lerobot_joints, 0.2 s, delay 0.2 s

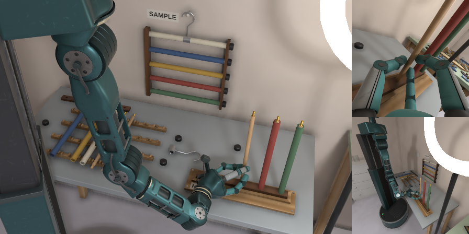R joints 27 3 52 96 -82 -35, 512 10 813, 97 23 1, 23 -97 -1, 22, tips 0 -17 155, 18 10 153, -18 10 153. Torso joints 694. Base. Camera 43 -745 1759, 23 73 -64, 96 -28 2
{"j1.pos": 26.5, "j2.pos": 3.4, "j3.pos": 51.7, "j4.pos": 96.3, "j5.pos": -81.8, "j6.pos": -35.4, "grip.pos": 15, "thumb_x.pos": 0.0, "thumb_y.pos": -17.3, "thumb_z.pos": 154.8, "index_x.pos": 17.6, "index_y.pos": 10.2, "index_z.pos": 153.3, "middle_x.pos": -17.7, "middle_y.pos": 10.2, "middle_z.pos": 153.4, "t1.pos": 693.7, "forward.pos": 0.0, "left.pos": 0.0, "turn_left.pos": 0.0}

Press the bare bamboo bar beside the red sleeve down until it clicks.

{"j1.pos": 32.4, "j2.pos": -2.1, "j3.pos": 59.5, "j4.pos": 92.7, "j5.pos": -86.6, "j6.pos": -32.7, "grip.pos": 26, "thumb_x.pos": 0.0, "thumb_y.pos": -26.6, "thumb_z.pos": 152.5, "index_x.pos": 23.0, "index_y.pos": 13.7, "index_z.pos": 152.3, "middle_x.pos": -24.9, "middle_y.pos": 14.3, "middle_z.pos": 152.1, "t1.pos": 693.7, "forward.pos": 0.2, "left.pos": 0.0, "turn_left.pos": 0.0}
